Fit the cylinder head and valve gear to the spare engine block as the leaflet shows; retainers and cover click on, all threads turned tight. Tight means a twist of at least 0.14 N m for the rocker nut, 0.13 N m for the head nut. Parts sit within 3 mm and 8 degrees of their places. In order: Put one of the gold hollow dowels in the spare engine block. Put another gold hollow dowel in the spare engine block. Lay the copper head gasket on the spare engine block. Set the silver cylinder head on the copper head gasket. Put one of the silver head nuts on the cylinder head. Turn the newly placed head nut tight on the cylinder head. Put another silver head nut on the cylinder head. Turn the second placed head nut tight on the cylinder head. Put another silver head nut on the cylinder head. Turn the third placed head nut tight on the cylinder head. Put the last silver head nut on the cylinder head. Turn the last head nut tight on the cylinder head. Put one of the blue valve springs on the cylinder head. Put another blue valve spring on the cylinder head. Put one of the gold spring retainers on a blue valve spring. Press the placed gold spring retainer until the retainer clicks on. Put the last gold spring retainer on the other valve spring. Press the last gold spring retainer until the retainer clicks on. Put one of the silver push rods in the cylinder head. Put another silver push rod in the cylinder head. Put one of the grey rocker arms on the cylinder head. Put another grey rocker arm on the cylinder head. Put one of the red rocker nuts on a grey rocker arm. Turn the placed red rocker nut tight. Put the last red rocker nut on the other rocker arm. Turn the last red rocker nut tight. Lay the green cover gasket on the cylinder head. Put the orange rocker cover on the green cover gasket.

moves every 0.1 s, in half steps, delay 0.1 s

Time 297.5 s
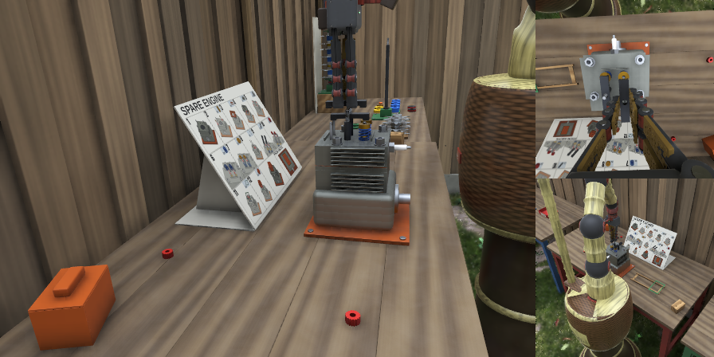C519 R536528448500600500469500405015e612390470

R504496501
R506498500
R506504500
R506508502
R504510501
R502510501
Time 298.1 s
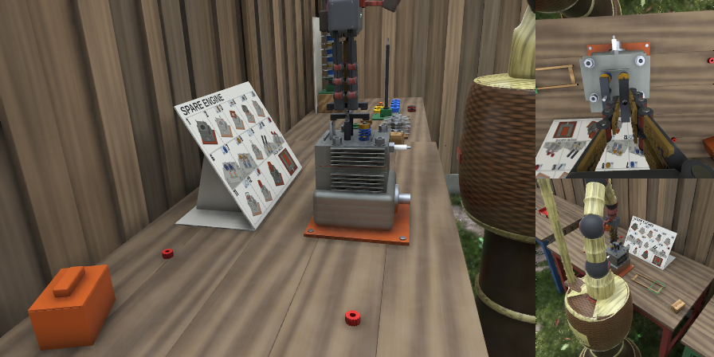C519 R536529448500600500469500405015e612390470

R502514501499500502500
R504518501
R504518501
R502516501
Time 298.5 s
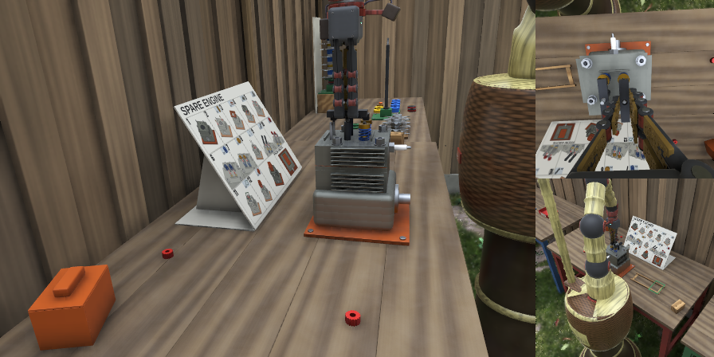C519 R536533448500600500469500405015e610392470

R502508501
hold
hold
R503496503500500500510
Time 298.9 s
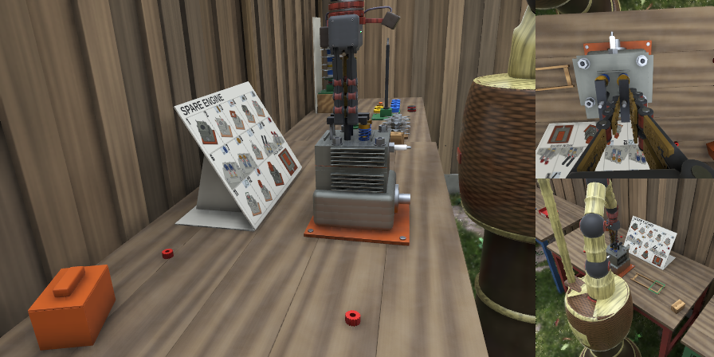C519 R536536448500600500469500405015e609393469

R503496503500500500506
hold
hold
hold
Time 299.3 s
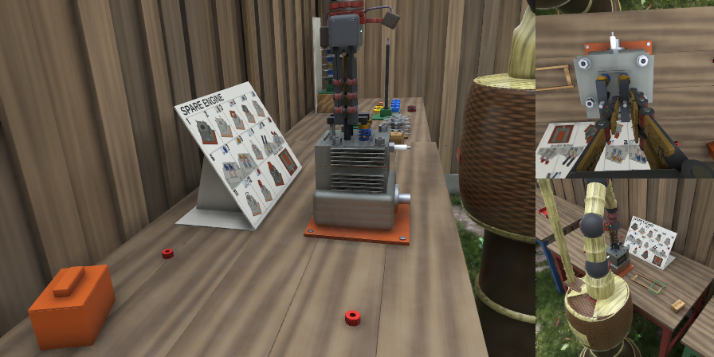C519 R536536448500600500469500405021e609393469

hold
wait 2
R502486501
R502472501
R504454501
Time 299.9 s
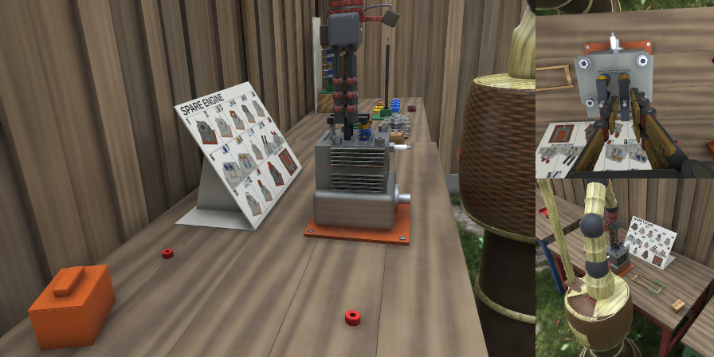C519 R536534448500600500469500405021e609392469

R504442501
R504448501
R502466501
R502484501
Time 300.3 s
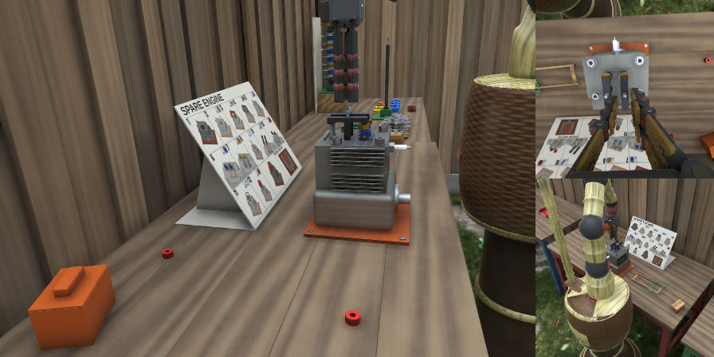C519 R537523448499600500469500405021e615388471

hold
hold
hold
B500503500
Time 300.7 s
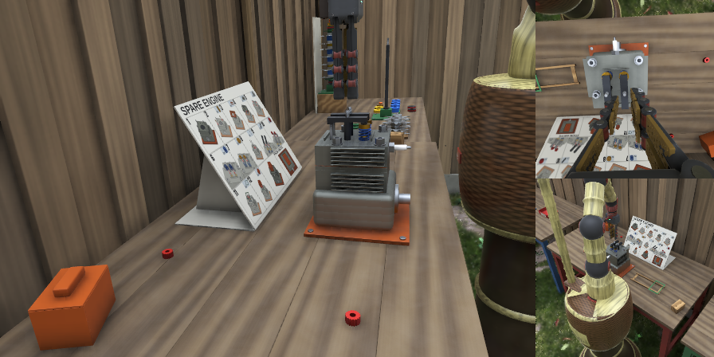C519 R536523448500600500469500405021e615388471

B499509500
B498515500
B498521500
B498527501
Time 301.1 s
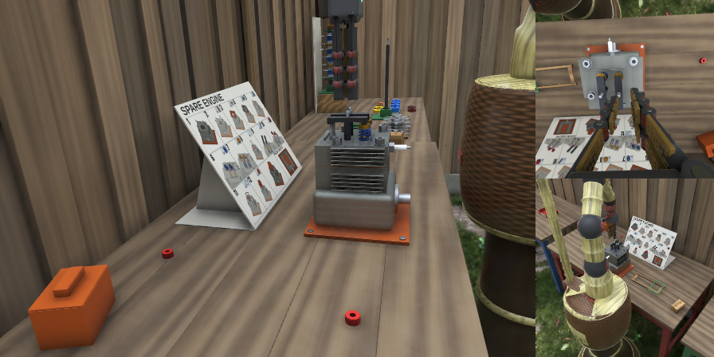C519 R535523442500600500469500405021e614388465

B497532501
B496537500
B496542500
B495546501
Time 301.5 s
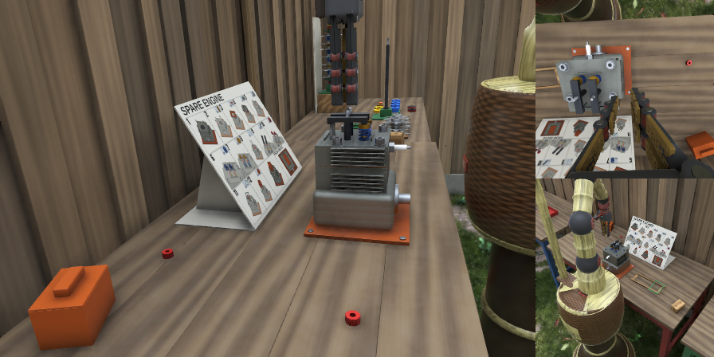C519 R532523429500600500469500405021e612388454

B495550501
B495553501
B495555501
R501496503 B494556501
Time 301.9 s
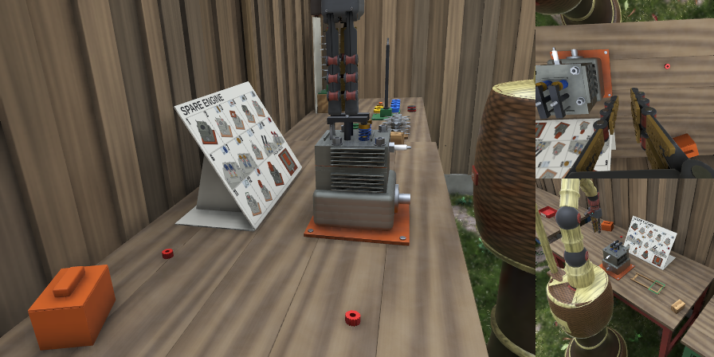C519 R528523407500600500469500405021e607388433

B494557501
B494557501
B497559497
B498560495
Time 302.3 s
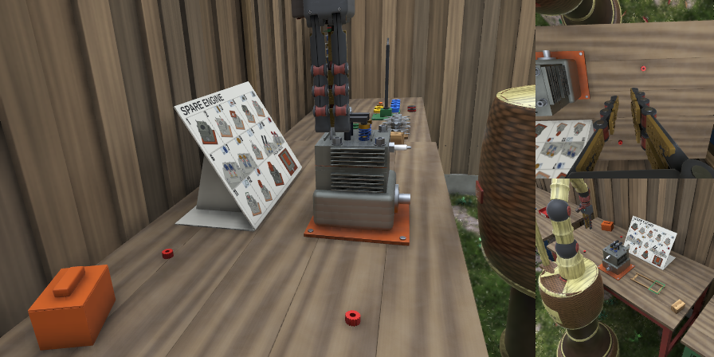C519 R517525382501600499470500405021e605386404

B495557499
B493552503
B493545505
B495541502
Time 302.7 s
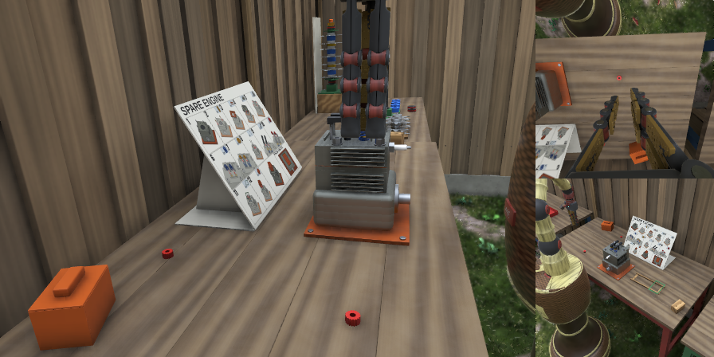C519 R524520356497600501470500405021e602386386

B497537501
B497533501
B497528501
B497523501
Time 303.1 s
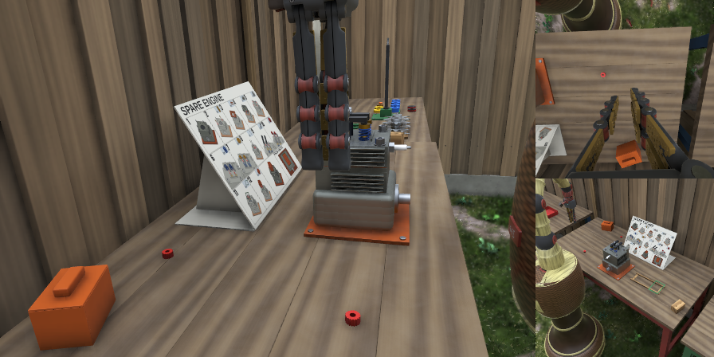C519 R513523344500600500470500405021e593388369

B498517500
B498511500
B499506500
hold
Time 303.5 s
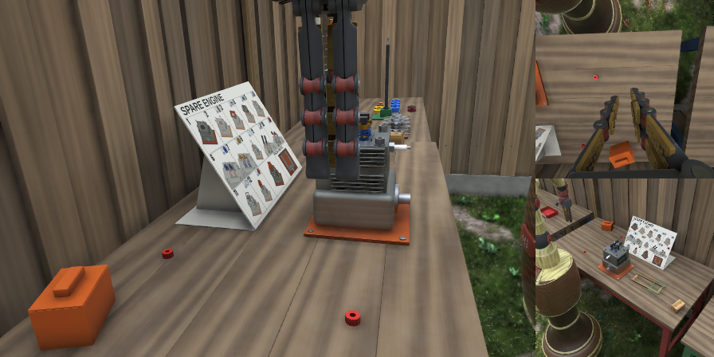C519 R513523337500600500470500405021e592388361

R506496500500500500500
hold
hold
hold
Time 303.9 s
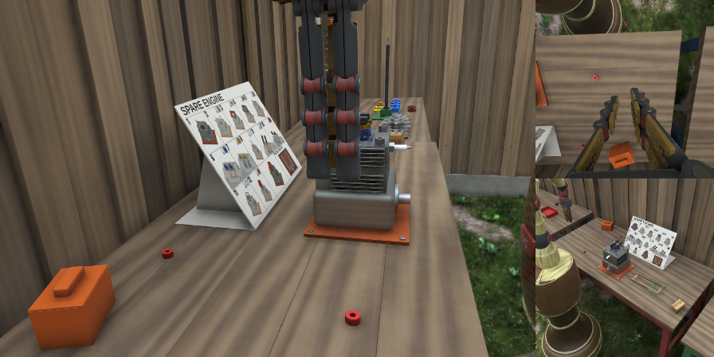C519 R513523337500600500470500405021e592388361

hold
hold
R505506508500494500513
R508520518500484500500
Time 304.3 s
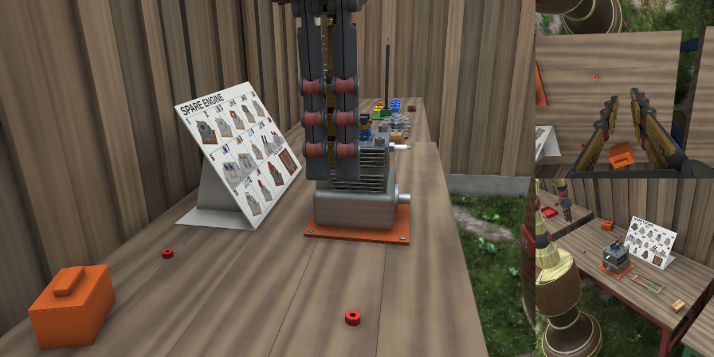C519 R513523337500600500471500404021e592388361

R514542533500472500500
R518560545499458502500
R524578558499446502500
R525590565500438500500
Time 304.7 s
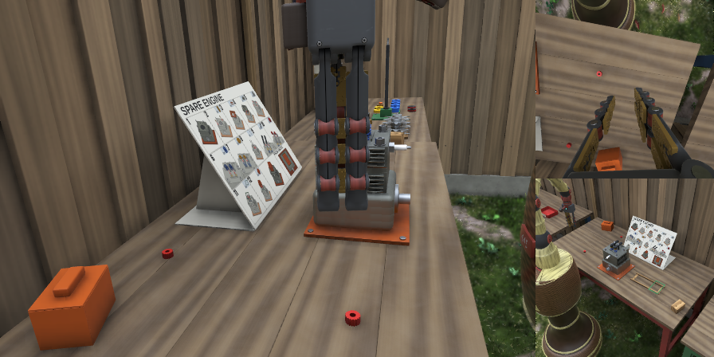C519 R516534344500600500495500400034e589390362

R527596567500436500500
R525598566499436502500
R524602562501434503500
R523602555501434503500
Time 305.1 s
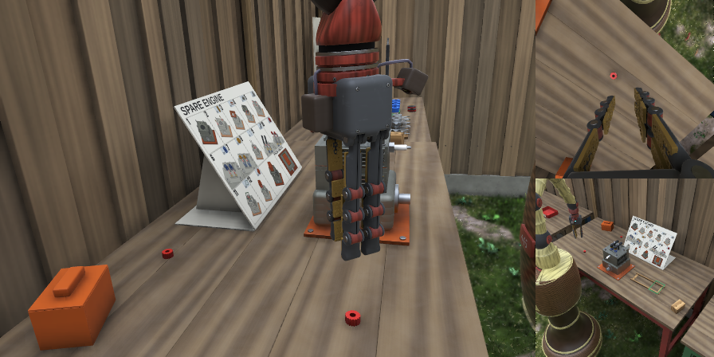C519 R521559360500600499548499412034e576401367

R517598540501440503500
R511588528501448503500
R507566515502462501500
R505542508500476500500
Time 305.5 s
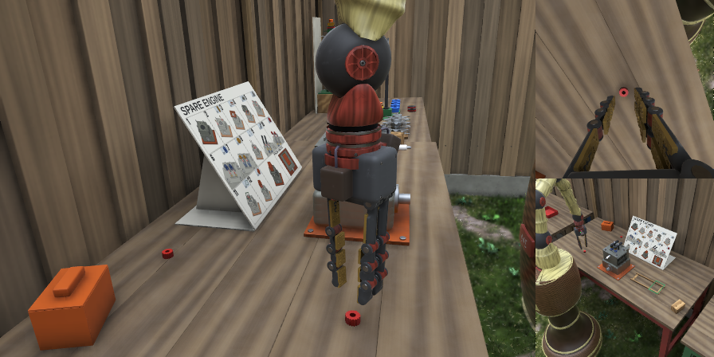C519 R523577366500600500575500434034e567411369

R501522503499488502500
R503512503
hold
R502498501
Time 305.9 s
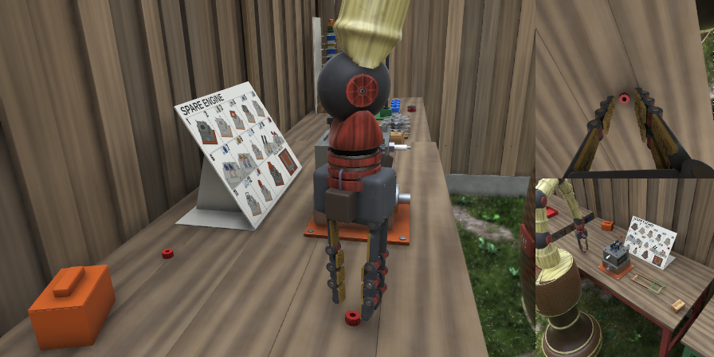C519 R523582367500600500580500441034e562416370

hold
hold
R498508499
R495518496
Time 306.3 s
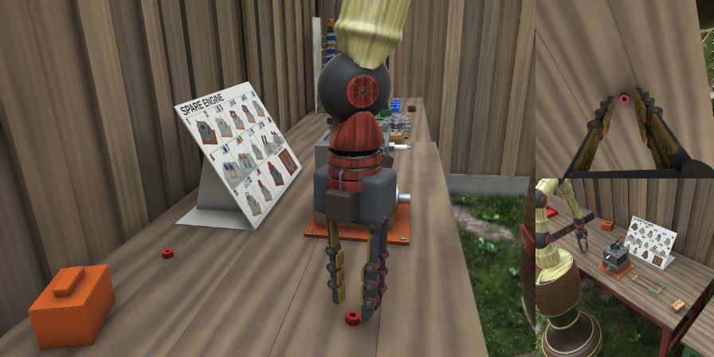C519 R523583367500600500580500440034e562416370

R497524497
R500520500
R504510501
hold
